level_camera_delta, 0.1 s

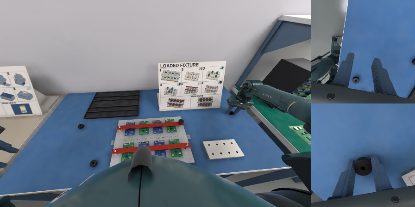R 491 523 429, 1 100 -1, -96 2 28, 28. L -468 349 106, 0 100 0, -8 0 100, 32. Base. Camera 538, 0 72 70, 100 0 0

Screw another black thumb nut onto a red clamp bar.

R499498500500499500472 L500500500 B500500500
